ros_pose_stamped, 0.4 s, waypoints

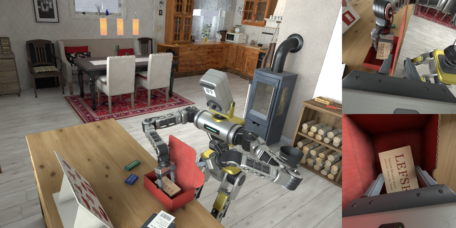R 435 -10 887, -3 25 -97, 100 9 0, 84. L 356 146 1087, -3 -82 -57, -100 4 0, 36. Base. Camera 1201 771 1795, -64 -66 -40, -74 67 6
right_pose: {position: {x: 0.4355, y: -0.0100, z: 0.8871}, orientation: {x: -0.668, y: -0.733, z: -0.084, w: 0.095}}
right_gripper: {position: 0.0841}
left_pose: {position: {x: 0.3560, y: 0.1456, z: 1.0875}, orientation: {x: 0.616, y: -0.638, z: 0.319, w: 0.333}}
left_gripper: {position: 0.0361}
base: {forward: 0.0000, left: 0.0000, turn_left: 0.000}

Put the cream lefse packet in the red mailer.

right_pose: {position: {x: 0.4356, y: -0.0113, z: 0.8515}, orientation: {x: -0.667, y: -0.734, z: -0.088, w: 0.095}}
right_gripper: {position: 0.0963}
left_pose: {position: {x: 0.3560, y: 0.1451, z: 1.0876}, orientation: {x: 0.616, y: -0.638, z: 0.319, w: 0.334}}
base: {forward: 0.0002, left: 0.0000, turn_left: 0.000}
